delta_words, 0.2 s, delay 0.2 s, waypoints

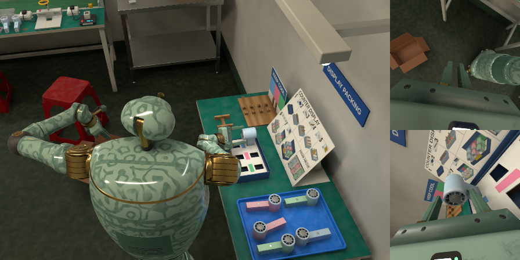R 207 1362 1313, 89 18 41, 12 79 -60, 67. L -451 1276 1238, 39 90 18, 42 0 -91, 14. Base. Camera 1489, -2 71 70, 100 2 0

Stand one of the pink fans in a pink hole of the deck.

R left 20 up 20 near 50 tipnear 1 tipleft 7 open 2 L up 1 near 1 B500500500
